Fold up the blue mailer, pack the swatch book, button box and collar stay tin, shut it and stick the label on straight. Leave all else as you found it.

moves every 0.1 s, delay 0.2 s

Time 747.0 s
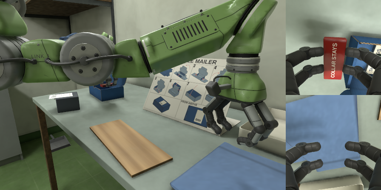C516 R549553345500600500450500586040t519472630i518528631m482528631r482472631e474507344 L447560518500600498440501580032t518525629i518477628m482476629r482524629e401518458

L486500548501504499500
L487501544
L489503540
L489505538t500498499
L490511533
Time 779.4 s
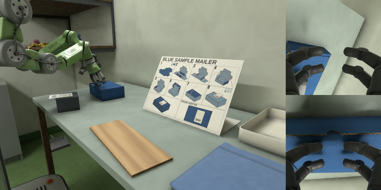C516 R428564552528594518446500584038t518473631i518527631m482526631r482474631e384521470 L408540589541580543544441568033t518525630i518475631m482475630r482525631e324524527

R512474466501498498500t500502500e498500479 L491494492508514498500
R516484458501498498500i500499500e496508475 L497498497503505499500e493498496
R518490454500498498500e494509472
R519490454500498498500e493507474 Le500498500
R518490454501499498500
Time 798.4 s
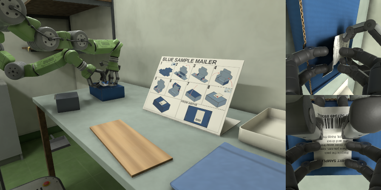C516 R442566557480597486445500583042t519471631i518529631m482529630r482471630e413496501 L431561549558572539558430542017t518516631i518484630m482483631r482516631e320534517

Rr500497502
Lm500501500
Lm500500501
Rr500496502 Lm500500501
hold
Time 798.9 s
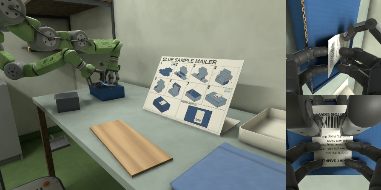C516 R442566557480597487445500583042t519471631i518529631m482529631r482472631e413496501 L430561548558572538559431542017t518516631i518484630m482484630r482516631e320534517

L500500500
Rm500504502
hold
Rr500496502 L500500500
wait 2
L493500495
Rm500505502 L486498491
Rr500495502 L479492490
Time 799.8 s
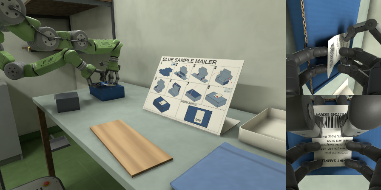C516 R442566557480597487445500583042t519471631i518529631m482529631r482471631e413496501 L430561548558572538559431542017t518516631i518484630m482484631r482516631e319534516

R497504496 L473486491
R491504493 L468477493
R485505489 L465470497
R482505487m500503502r500497502 L466472508501496500500
R480505486 L469477521500492501500
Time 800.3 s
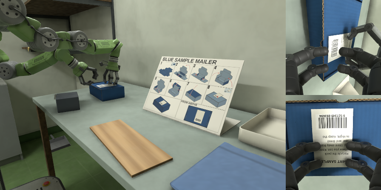C516 R441566556479597487445500583042t519471631i518529631m482530631r482470631e412497500 L418555544558572538558430542017t518516631i518484630m482484631r482516631e308533516

R481505487m500501502 L473482532500489501500
R481506487r500499502 L477485538500488500500
R481506487m500500502 L478488541501487500500
R481506487r500500501e494503495 L479488539501487501500t500503500i500497500m500497500r500503499e505502496
R481506487m500500501 L481489532501489501500t500508500i500492500m500492500r500509499e508503498
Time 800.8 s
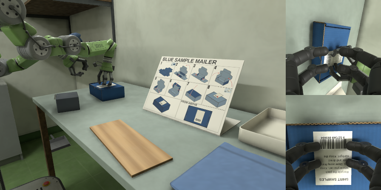C516 R433566550480597487445500583042t519471631i518529631m482531631r482469631e405502492 L402544556552572546552430550017t518516631i518484630m482484631r482516631e300530514

R481506486r500500501 L486491525501491500500t500513500i500486500m500486500r500514500e506500499
R482506487 L492496514t500511500
R484504489
R489496492r500499502 L499500500500499501500
R496486493r500499502
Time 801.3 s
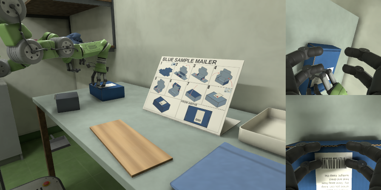C516 R424567544480597487445500583042t519471631i518529631m482529630r482471630e399504485 L393539571544572554543430557039t518528631i518473630m482473631r482527631e301530512

R508476487m500500501r500501500e504501495 L500499499r500501500e501499500
R519473478m500499499r500501499
R528475471
R532477467
R533479466
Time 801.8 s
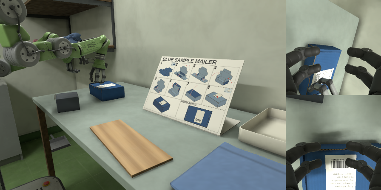C516 R426559538479597486445500583042t519471631i518529631m482530632r482470632e398504481 L392539571543572554543431558045t518531631i518470630m482469631r482530631e302530512

R531479469
R526482474
R519487480
R510492488
hold
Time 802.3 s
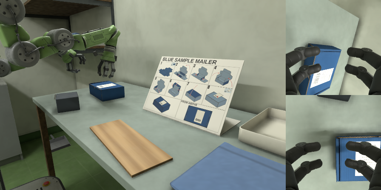C516 R443547522478597486445499583042t519471631i518529631m482529631r482471631e405495474 L393539571543572554543431558045t518531631i518470630m482469631r482530631e302529512

R500500499
hold
hold
R504494490506500490500t500497500i500502500m500502500r500498500
R509488479512500481500t500493505i500508507m500508507r500492507
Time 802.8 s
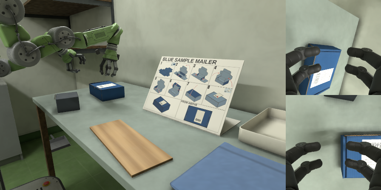C516 R446546520479597486445500583042t519471631i518529631m482529631r482471631e406493473 L392539571543572554543431558045t518531631i518470630m482469631r482530631e302529512

R509485474514500478500t500492508m500509508r500492508
R509486475513500478500t500494506i500506506
R510488476512500478500t500497503i500502502m500502502r500498502
R510489479512500479500
R507491485508500486500t500498501
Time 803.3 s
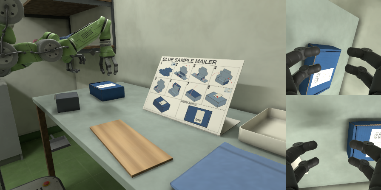C516 R452540511509599506445500583058t519463638i518537638m482538638r482463638e394508459 L392539571543572554543431558045t518531631i518470630m482469631r482530631e302529512

R503495493503500494500t499500500
Rt500500499
Rt500500499
hold
Rt500500501
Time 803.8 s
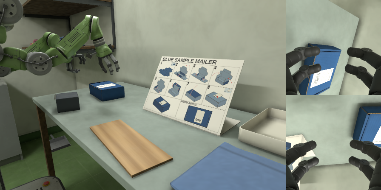C516 R456537505529594519445500583059t518462638i518538638m482538638r482462639e387519451 L393539571543572554543431558045t518531631i518470630m482469631r482530631e302530512

hold
hold
hold
hold
hold
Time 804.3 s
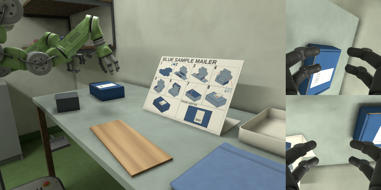C516 R456537505529594519445500583060t518462639i518538638m482538638r482462639e387519451 L393539571543572554543431558045t518531631i518470630m482469631r482530631e302530512

hold
hold
hold
hold
hold
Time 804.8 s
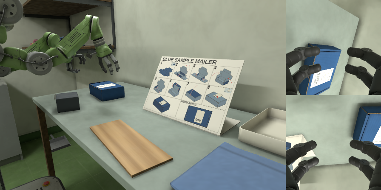C516 R456537505529594519445500583059t518462639i518538638m482538638r482462639e387519451 L393539571543572554543431558045t518531631i518470630m482469631r482530631e302530512

done
